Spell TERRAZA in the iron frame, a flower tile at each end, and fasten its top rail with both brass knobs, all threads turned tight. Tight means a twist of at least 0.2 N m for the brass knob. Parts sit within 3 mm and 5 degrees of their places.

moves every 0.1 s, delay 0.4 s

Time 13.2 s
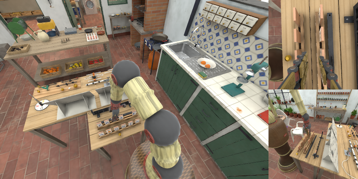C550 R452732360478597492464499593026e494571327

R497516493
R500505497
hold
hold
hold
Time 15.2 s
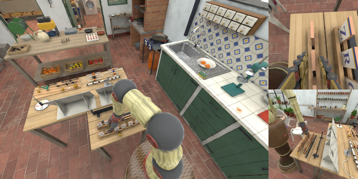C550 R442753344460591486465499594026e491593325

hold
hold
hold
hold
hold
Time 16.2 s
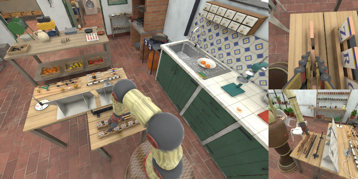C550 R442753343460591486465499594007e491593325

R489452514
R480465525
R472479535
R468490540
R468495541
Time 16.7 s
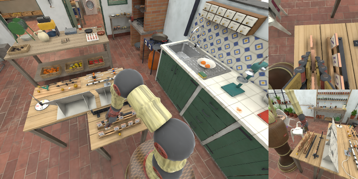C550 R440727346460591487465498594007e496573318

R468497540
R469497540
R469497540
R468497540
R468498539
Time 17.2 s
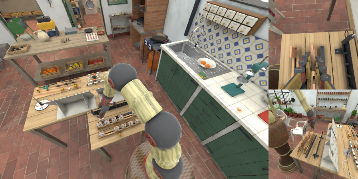C550 R425720364461591485465500594007e491572324

R471500537500500500500
R479503527
R488505516
R496505506
R500502501
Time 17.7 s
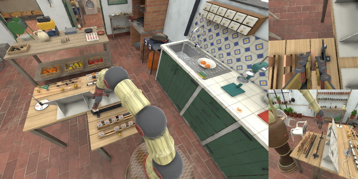C550 R407720386461591485465500593007e482584334

hold
hold
hold
R499512499501500501500
R498524498
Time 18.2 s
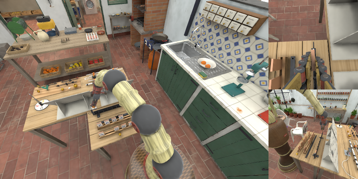C550 R402723392461591485465500594007e479592339

R499529498
R500524499501500501500
R502518499
R503513499
R502512499
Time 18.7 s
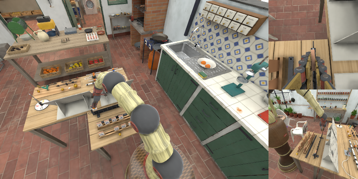C550 R401730392460591486465499593007e477596340

R501516499
R501519499
R501519500
R502511500
Re495507507
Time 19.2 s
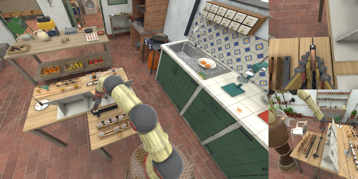C550 R401740392460591486464498593007e476604342

hold
hold
R502500499500500500519
hold
hold
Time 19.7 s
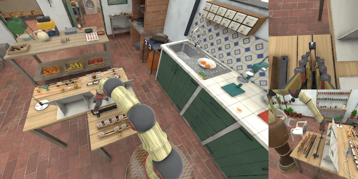C550 R400747393460590486464498593007e474609344

hold
hold
R501496499
hold
hold
hold
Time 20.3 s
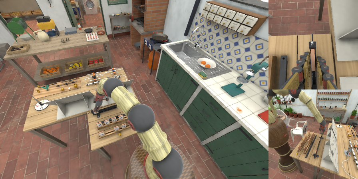C550 R401748392460591486464499593018e474610344

hold
hold
R502476499
R506455498
R521454494
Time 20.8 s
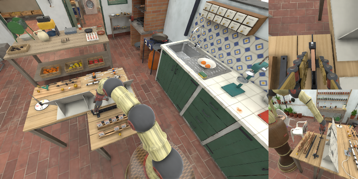C550 R401747392460591486464499593026e474609344

R539472485
R549487483
R553495483
R554499482499500499500
R554499482
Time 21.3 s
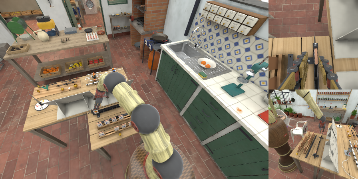C550 R407733390460591487465498594026e479597341

R555499482
R555499481500499499500
R555499481
R554499481
R554499481499500499500
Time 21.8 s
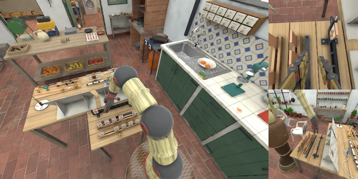C550 R434731381460591487465498594026e492585337

R554499482
R554499482500500498500
R554500481
R553504481
R549510483
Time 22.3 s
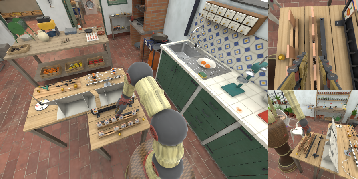C550 R462732372460591487465498594026e507578334

R535518489
R519523494
R507517497
hold
hold
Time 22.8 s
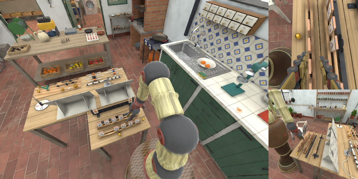C550 R489735363461591487465498594026e522575332

hold
hold
hold
hold
hold
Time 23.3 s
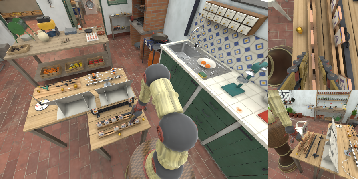C550 R492741362462592487465499594026e525580334

R500499499
hold
hold
R501513499
R501528499
R501531499
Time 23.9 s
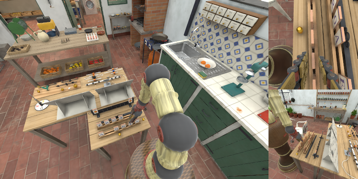C550 R492741362462592487465499594026e524580335

R501524500
R501512499
R501502498
hold
R500499498500500500474
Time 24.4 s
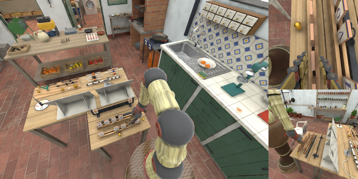C550 R492752363462592486465499594026e524588338

hold
Re496498511
hold
hold
hold
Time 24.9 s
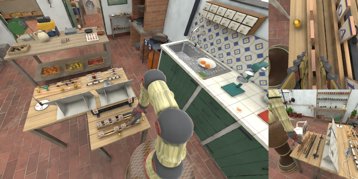C550 R492754363462592487465499594026e524592340

hold
Re497499507
hold
hold
hold
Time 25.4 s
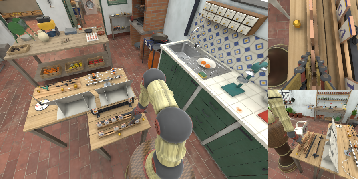C550 R492754362462592487465499594008e523591341

hold
hold
R501482499
R501464499
R500451499
R498447499
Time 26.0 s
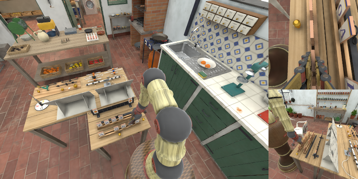C550 R492754362462592487465499594007e523591341

R491447503
R483452507
R470465513
R458479518
R452490520
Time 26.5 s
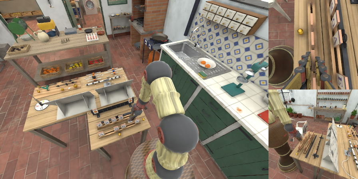C550 R491733363462592488465498594007e524576333

R451495520
R452497520
R453498520
R453498520
R452498520
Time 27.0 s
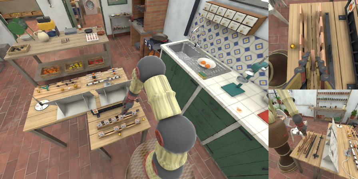C550 R472720371463592486464500593007e516567329

R452497521
R452498521
R452498521
R452498521
R454498521
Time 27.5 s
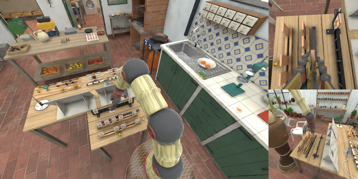C550 R445720382463592486464500593007e502573333

R457499519
R468502514
R481505509
R493505504
R500503501
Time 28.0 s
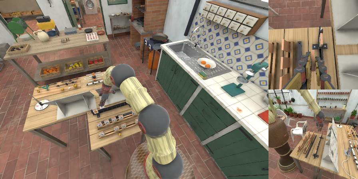C550 R420720393463592486464500593007e489583338

R502500500
hold
Re494504508
hold
hold
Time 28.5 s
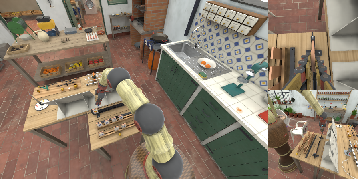C550 R412723396462591486465499593007e484590340

R502512499
R503524499
R503529498
R502524500
R502517499
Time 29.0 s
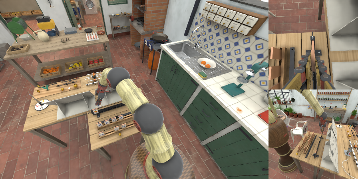C550 R412724397462591486465499594007e483590341

R502513498
R502512499
R502516499
R502519499
R501519500
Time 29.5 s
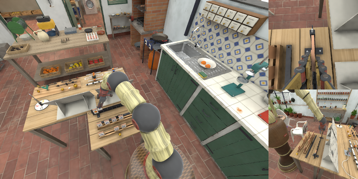C550 R412737396462591486465499594007e481599344

R501512500
hold
hold
R502499498500500500519
hold
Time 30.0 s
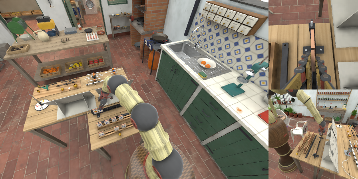C550 R412747396462591486465499594007e480607346

hold
hold
hold
hold
hold
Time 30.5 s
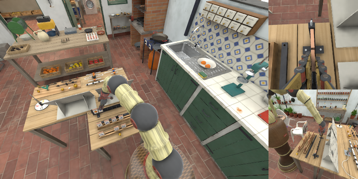C550 R412747397462591487465499594008e480607346

hold
hold
hold
hold
hold
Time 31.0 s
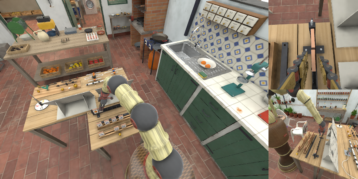C550 R412748396462591486465499594026e480607346

R502497500
hold
hold
hold
R502478499
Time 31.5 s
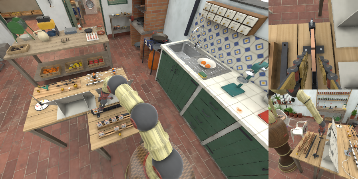C550 R412748396462591486465499594026e480607346

R505458499
R518455498
R535469495
R546484496
R551494497
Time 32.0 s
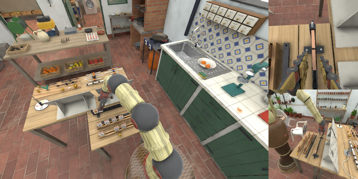C550 R413742396462591486465499594026e481605345

R553499496
R552499495
R552498494
R553498494499500500500
R553498495
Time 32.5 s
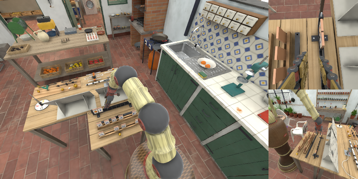C550 R433731395461591487465499594026e491590343

R553499495500499500500
R552499495500499500500
R552498495
R552499495
R552500495
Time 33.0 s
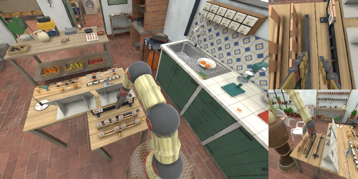C550 R461731392461591486465499594026e507584344

R551502495500500500500
R548505496
R535512496
R520517497
R508512498
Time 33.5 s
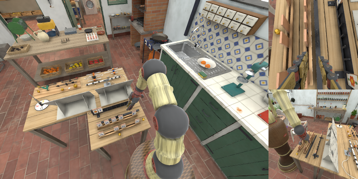C550 R488732390460591486465499593026e522581344

hold
hold
R500498498
hold
hold
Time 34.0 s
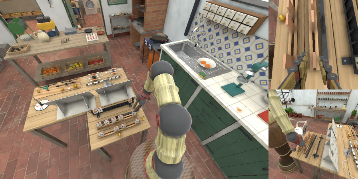C550 R501738389460591486465499594026e531585346

R499499500
R498499499
hold
hold
hold
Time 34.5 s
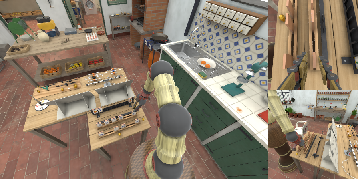C550 R502738389461591486465499594026e532585346

R500513499
R499527500
R499531499
R500524499
R500513498
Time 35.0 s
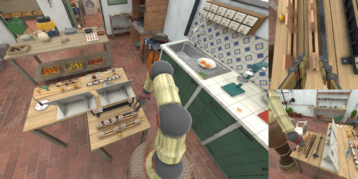C550 R501739389461591486465499594026e531585346

hold
hold
R500498498500500500474
hold
Re497498509
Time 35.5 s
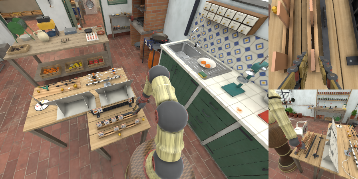C550 R501751389461591486464499593026e531595351

Re497498509
hold
hold
hold
hold
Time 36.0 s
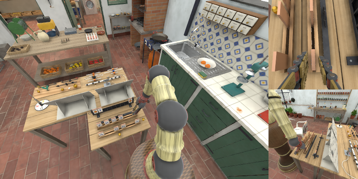C550 R501751389461591486464499593024e531595352

hold
hold
hold
hold
R500481498
